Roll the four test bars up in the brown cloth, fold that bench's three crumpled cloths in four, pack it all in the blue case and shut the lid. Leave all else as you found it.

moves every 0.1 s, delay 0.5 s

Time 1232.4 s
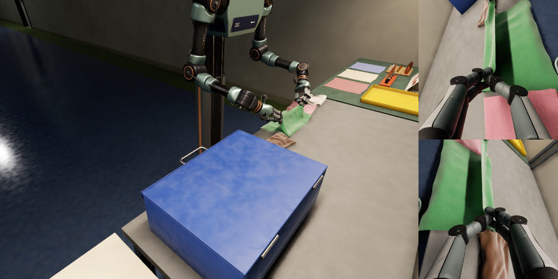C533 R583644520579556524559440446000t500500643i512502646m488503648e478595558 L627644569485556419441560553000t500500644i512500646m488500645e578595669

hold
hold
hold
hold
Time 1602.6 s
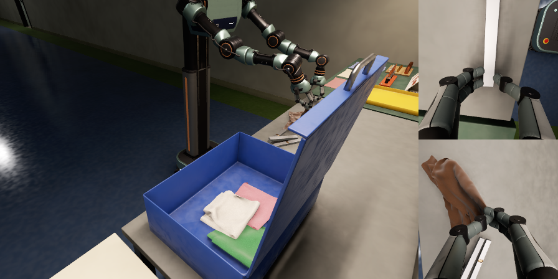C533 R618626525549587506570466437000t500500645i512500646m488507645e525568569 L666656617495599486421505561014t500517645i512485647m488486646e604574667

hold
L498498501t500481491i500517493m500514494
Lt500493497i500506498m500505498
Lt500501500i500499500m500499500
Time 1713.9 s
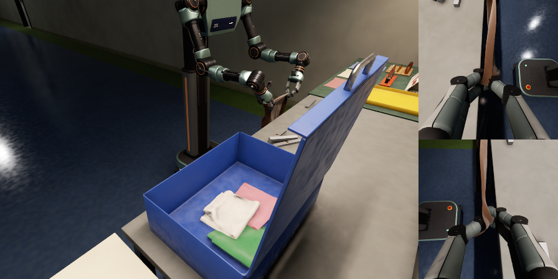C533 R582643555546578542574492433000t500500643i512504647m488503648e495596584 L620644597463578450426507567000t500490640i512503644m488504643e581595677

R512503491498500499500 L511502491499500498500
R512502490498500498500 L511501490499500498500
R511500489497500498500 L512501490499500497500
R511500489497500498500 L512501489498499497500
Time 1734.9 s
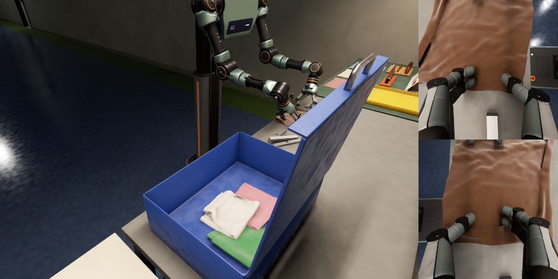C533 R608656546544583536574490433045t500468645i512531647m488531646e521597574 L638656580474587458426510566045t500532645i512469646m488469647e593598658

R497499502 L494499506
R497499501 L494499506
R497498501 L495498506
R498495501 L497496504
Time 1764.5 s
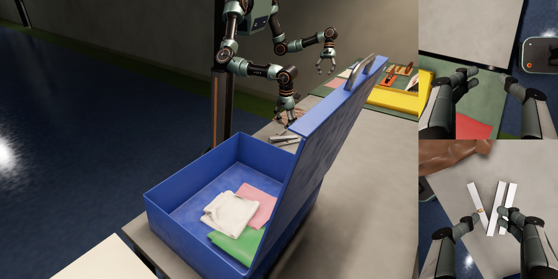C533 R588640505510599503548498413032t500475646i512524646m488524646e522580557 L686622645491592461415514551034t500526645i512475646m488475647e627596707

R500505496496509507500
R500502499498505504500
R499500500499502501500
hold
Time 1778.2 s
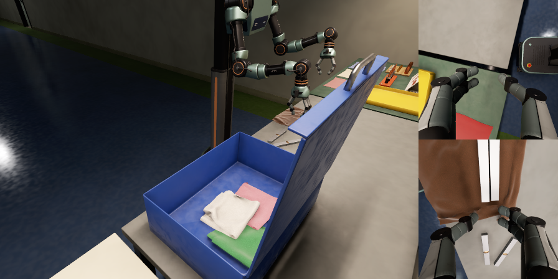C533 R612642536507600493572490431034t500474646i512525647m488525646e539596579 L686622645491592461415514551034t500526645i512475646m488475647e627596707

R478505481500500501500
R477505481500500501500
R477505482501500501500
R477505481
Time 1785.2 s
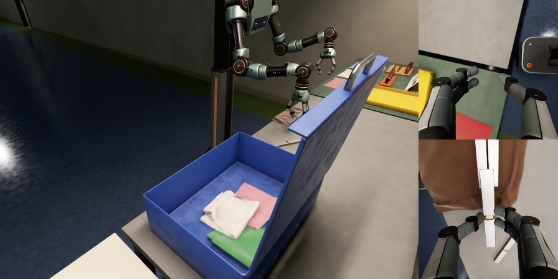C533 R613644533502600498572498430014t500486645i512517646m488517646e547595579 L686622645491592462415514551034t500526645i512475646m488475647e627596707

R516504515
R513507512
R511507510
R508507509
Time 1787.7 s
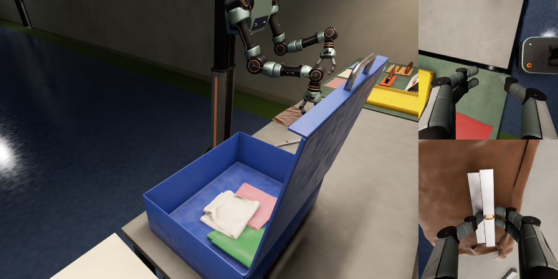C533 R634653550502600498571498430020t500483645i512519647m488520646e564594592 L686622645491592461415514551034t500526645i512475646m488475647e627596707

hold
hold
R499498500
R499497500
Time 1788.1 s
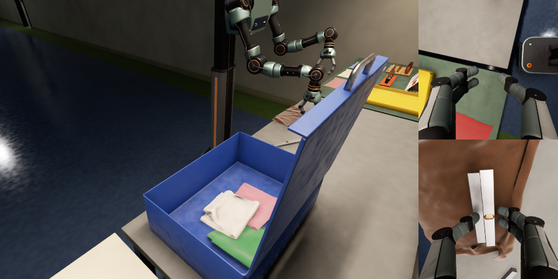C533 R634653550502600498571498430033t500474646i512524647m488525646e564594592 L686622645491592461415514551034t500526645i512475646m488475647e627596707

R499496500
R499492500
R499488500
R498485501499500499500
R495483501
R492480501498499498500
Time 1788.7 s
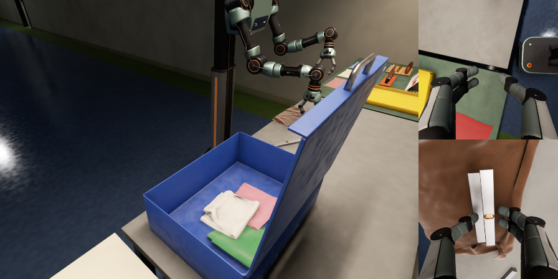C533 R634652550502600498571498430034t500474646i512525647m488525646e564594592 L686622645491592461415514551034t500526645i512475646m488475647e627596707

R491479500497499498500
R494486500498500498500
R497495501
hold
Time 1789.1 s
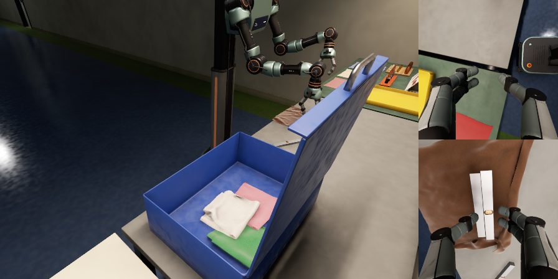C533 R633647550503600497571496430034t500474646i512525647m488525646e563595593 L686622645491592461415514551034t500526645i512475646m488475647e627596707

hold
hold
hold
R499499500
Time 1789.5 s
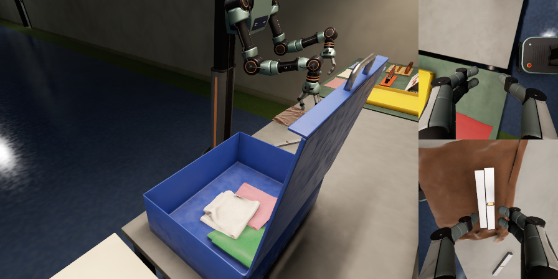C533 R631641550505600495571493430034t500474646i512525647m488525646e560596594 L686622645491592461415514551034t500526645i512475646m488475647e627596707

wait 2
R490499487500502500500
R481498475500505500500
R476498470501507500500
R476498470501507500500
R476498469501507501500
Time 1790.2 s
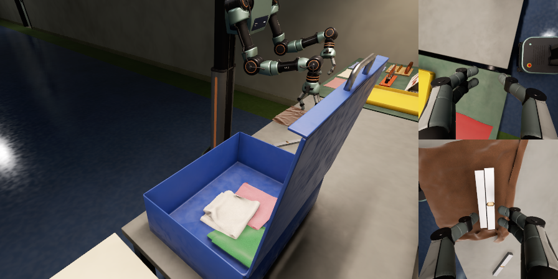C533 R631641550505600495571493430034t500474646i512525647m488525646e561596594 L686622645491592461415514551034t500526645i512475646m488475647e627596707

R477498470500507501500
R477497470500507500500
R478498471500506500500
R479500472500506500500
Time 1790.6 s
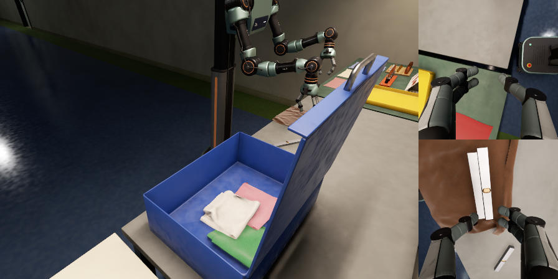C533 R624641540505600495566493425034t500474646i512525647m488525646e554595584 L686622645491592461415514551034t500526645i512475646m488475647e627596707

R480502473500506500500
R481503475501506500500
R483505476501506500500
R484505477500506500500
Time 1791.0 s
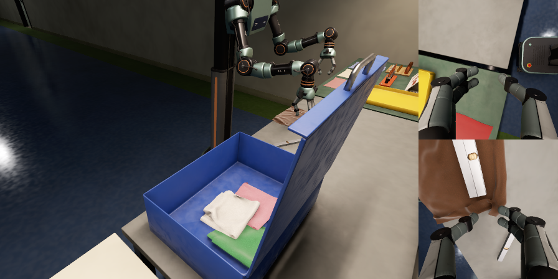C533 R615641527503600495558494419034t500474646i512525647m488525646e546592573 L686622645491592461415514551034t500526645i512475646m488475647e627596707

R483506477500506501500
R482505476500506501500
R483505476500506500500
R483505477500506500500
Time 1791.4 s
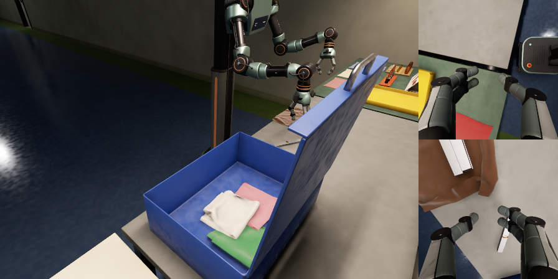C533 R607642516503600496551496414034t500474646i512525647m488525646e542588566 L686622645491592461415514551034t500526645i512475646m488475647e627596707

R483506476500506500500
R483505477500506500500
R484504478500506500500
R490503487
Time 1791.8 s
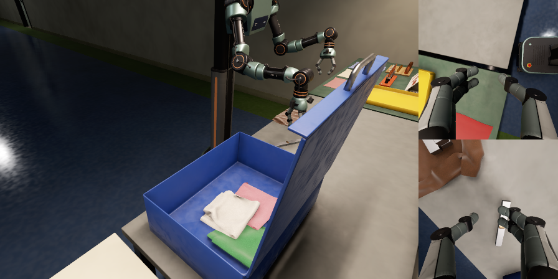C533 R600645505501600497543496410034t500474646i512525647m488525646e540585561 L686622645491592461415514551034t500526645i512475646m488475647e627596707

R496500496
hold
hold
hold
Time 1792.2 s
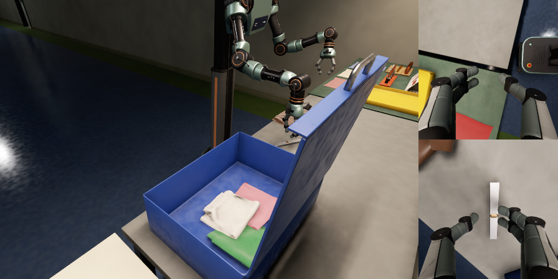C533 R593648495501600497535497406034t500474646i512525647m488525646e540580556 L686622645491592461415514551034t500526645i512475646m488475647e627596707

hold
hold
hold
R500498502
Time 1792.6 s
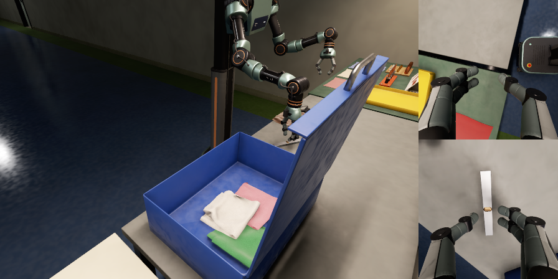C533 R591648493501600497533497406034t500474646i512525647m488525646e541580556 L686622645491592461415514551034t500526645i512475646m488475647e627596707

hold
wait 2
R499505501
R500511502
R500513502
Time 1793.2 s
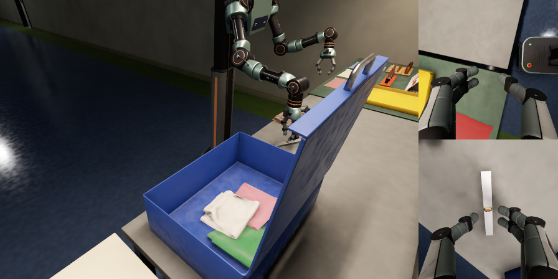C533 R591648493501600497533497406034t500474646i512525647m488525646e541580556 L686622645491592461415514551034t500526645i512475646m488475647e627596707

R500510501500500500500
R499508501
R500507501
R499505501
R499504502
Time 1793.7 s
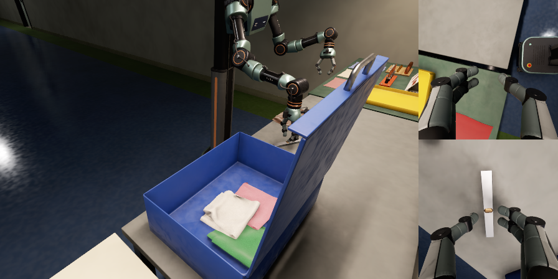C533 R591652493501600497533497406034t500474646i512525647m488525646e542580556 L686622645491592461415514551034t500526645i512475646m488475647e627596707

R499502501
hold
hold
hold
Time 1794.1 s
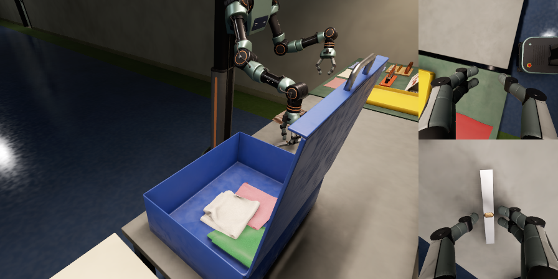C533 R592656493501600498533498406034t500474646i512525647m488525646e544580557 L686622645491592461415514551034t500526645i512475646m488475647e627596707

Rt500505500i500495500m500496500
hold
Rt500505500i500495500m500496500
Rt500505500i500495500m500496500
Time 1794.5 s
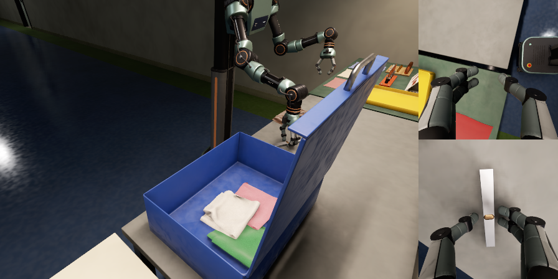C533 R591657493501600498533497406034t500474646i512525647m488525646e544580557 L686622645491592461415514551034t500526645i512475646m488475647e627596707

Rt500505500i500495500m500496500
Rt500505500i500495500m500496500
Rt500505500i500499500m500496500
R500499502t500501500i500498499m500500501
Rt500510496i500491497m500493498
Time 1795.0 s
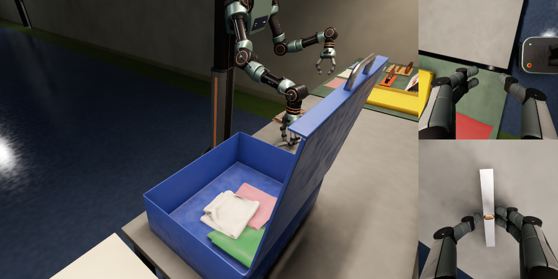C533 R591657493501600498533498406023t500479645i512520647m488520646e544580557 L686622645491592461415514551034t500526645i512475646m488475647e627596707

Rt500519491i500483493m500485494
Rt500525487i500478491m500479491
hold
Rt500524487i500479491
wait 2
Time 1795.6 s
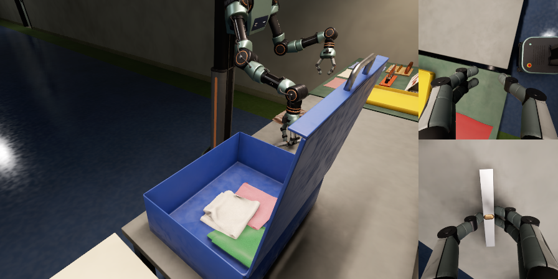C533 R591657493501600498533497406016t500484645i512517647m488517647e544580557 L686622645491592461415514551034t500526645i512475646m488475647e627596707

hold
hold
hold
R499494501
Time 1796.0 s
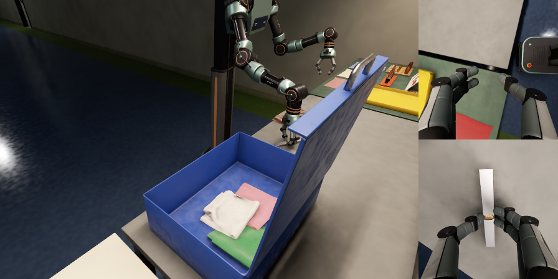C533 R591657493501600498533497406014t500485645i512516646m488516646e544580557 L686622645491592461415514551034t500526645i512475646m488475647e627596707

R499490501
R500487502
R501486504
R504483508499498500500
R507481512498497500500
R508481516498497499500
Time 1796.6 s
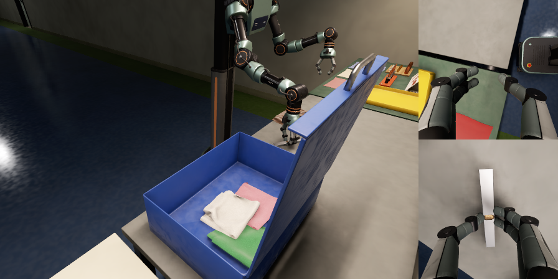C533 R591656493501600498533498406014t500485645i512516646m488516646e543580557 L686622645491592462415514551034t500526645i512475646m488475647e627596707

R510481518499496499500
R511485521498495499500
R514490525497495498500
R516494529496494497500
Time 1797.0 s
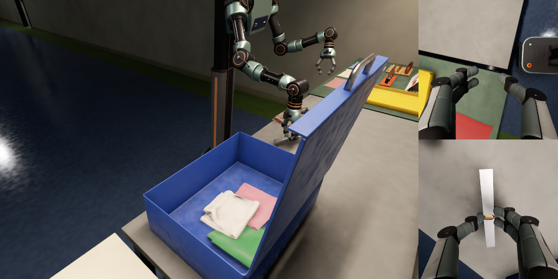C533 R593650495501600496535496406014t500485645i512516646m488516646e540582558 L686622645491592462415514551034t500526645i512475646m488475647e627596707

R517495531495493496500
R517496533495493496500
R516497533495493497500
R516497532495493497500
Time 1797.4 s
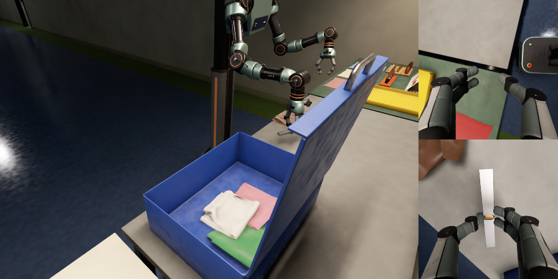C533 R598644504503600493541492409014t500485645i512516646m488516646e537585561 L686622645491592462415514551034t500526645i512475646m488475647e627596707

R517497533495493497500
R517497531495493497500
R517497532495493496500
R517497532495493496500
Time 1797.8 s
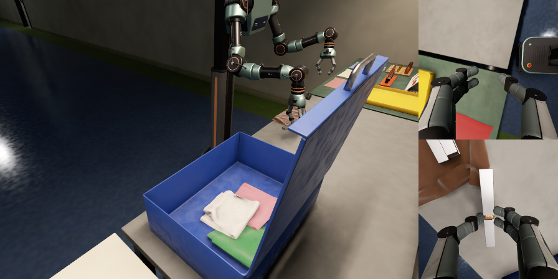C533 R605643516509599486549484414014t500485645i512516646m488516646e535591570 L686622645491592462415514551034t500526645i512475646m488475647e627596707

R516497532495493497500
R516497531495493497500t500523488m500480491
R516498531495493497500
R515500528496495497500
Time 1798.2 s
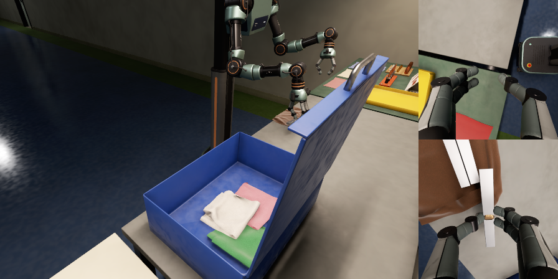C533 R613643529516597480557475421014t500485645i512516646m488516646e536597581 L686622645491592462415514551034t500526645i512475646m488475647e627596707

R513502523497496497500
R511505518497497498500
R509508515498498498500
R509508514499499498500
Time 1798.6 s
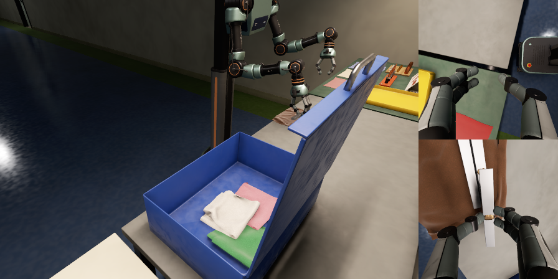C533 R620642542522594475563467430014t500485645i512516646m488516646e539601596 L686622645491592461415514551034t500526645i512475646m488475647e627596707

R508508513499499498500
R507507511498499498500
R504506509
R502505505
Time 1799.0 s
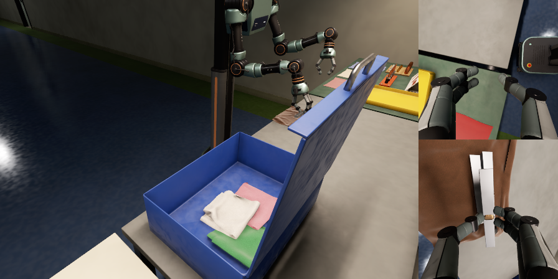C533 R625645550526593473565462434014t500485645i512516646m488516646e542603607 L686622645491592461415514551034t500526645i512475646m488475647e627596707

R500504501
R500504500
R499504500
R499504500
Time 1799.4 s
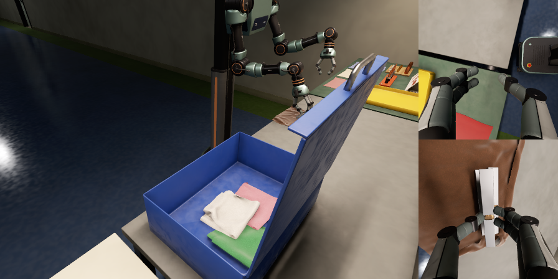C533 R629649555529591471565460435014t500485645i512516646m488516646e544603613 L686622645491592461415514551034t500526645i512475646m488475647e627596707

R499504500
hold
hold
hold
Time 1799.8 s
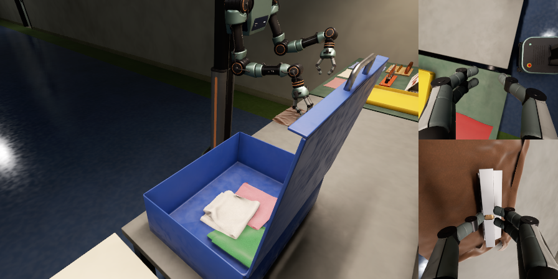C533 R629651555529591471565459435014t500485645i512516646m488516646e544603613 L686622645491592461415514551034t500526645i512475646m488475647e627596707

R499500500t500518492i500484494m500484493
Rt500506498i500494498m500494498
Rt500499500i500501500m500501500
R499499501t500498500i500502500m500502500
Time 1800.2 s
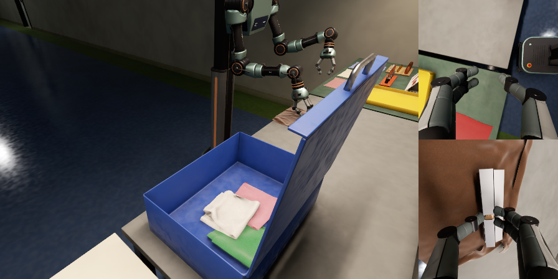C533 R629652555529591471564459435014t500485645i512516646m488516646e544603613 L686622645491592461415514551034t500526645i512475646m488475647e627596707

Rt500498499i500504500m500504500
Rt500496500i500505500m500505500
Rt500493500i500507500m500506500
Rt500493500m500505500
Rt500495500
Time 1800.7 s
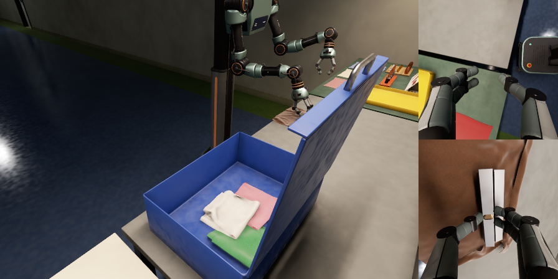C533 R629652555529591471564459435018t500483645i512517646m488518646e544603613 L686622645491592461415514551034t500526645i512475646m488475647e627596707

hold
hold
hold
R499498500
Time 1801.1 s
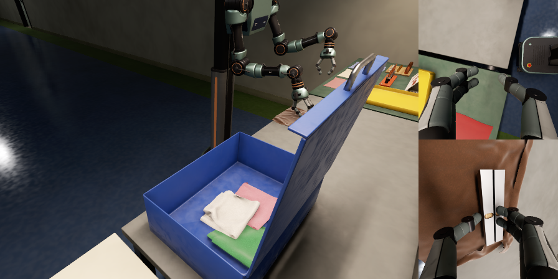C533 R629653555529591471565459435030t500477645i512524646m488523646e544603613 L686622645491592461415514551034t500526645i512475646m488475647e627596706

hold
R499498500
R499497500
R499495500
R499491500
R499489500500499500500
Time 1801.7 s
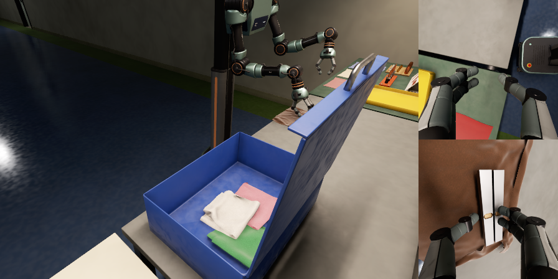C533 R629652555529591471565459435033t500474645i512525646m488525646e544603613 L686622645491592461415514551034t500526645i512475646m488475647e627596707

R498487498502499500500
R496485495505499501500
R495484491508498501500
R494484488511497501500
